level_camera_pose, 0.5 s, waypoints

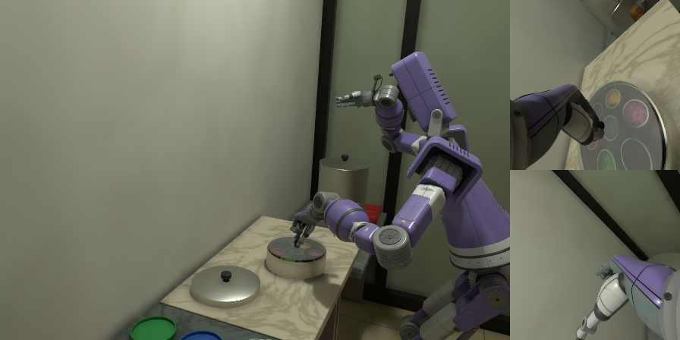R 367 196 1871, -97 17 15, 17 12 98, 96, tips 15 -12 123, 21 106 124, 4 106 125, -13 107 122. L 169 654 1404, -37 93 -6, 18 1 -98, 5, tips 16 -32 124, 16 -60 125, 7 -45 62, -10 -43 56. Base. Camera 744, 1 27 96, 100 -3 0
R592549718403517515517512598096t500500500i500500500m500500500r500500500 L542664601463593494518501402005t500500500i500500500m500500500r500500500 B500500500

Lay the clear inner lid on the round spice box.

L542669601463593495518501402000t502484495i502516494
